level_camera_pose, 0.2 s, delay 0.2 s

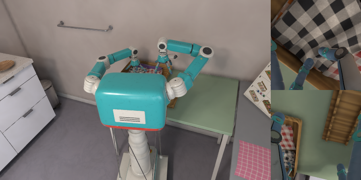R 137 858 1313, 3 99 11, -84 8 -53, 126, tips 0 -73 123, 92 0 112, 0 73 123, -92 0 112. L -84 1037 1573, 3 100 5, 31 -6 95, 17, tips 0 16 123, 95 0 110, 0 -15 123, -95 0 110. Base. Camera 1095, -6 62 78, 100 9 0
R534715578503599511416508447126t500500500i500500500m500500500r500500500 L479759643503600505531494595017t500500500i500500500m500500500r500500500 B500500500

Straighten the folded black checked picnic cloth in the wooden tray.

R535715575503600509414508449126i504500496r496500496 L479761643i502500499m500500501r498500498
